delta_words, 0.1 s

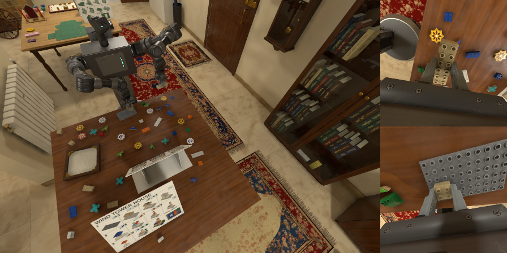R -490 1131 931, 0 100 -1, -81 0 -58, 30. L -195 935 1040, 0 100 0, 60 0 -80, 30. Base. Camera 1156, 4 83 55, 100 -5 0

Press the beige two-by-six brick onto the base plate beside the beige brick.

R down 4 tipaway 0 close 30 L right 1 near 1 tipaway 0 close 30 B500500500
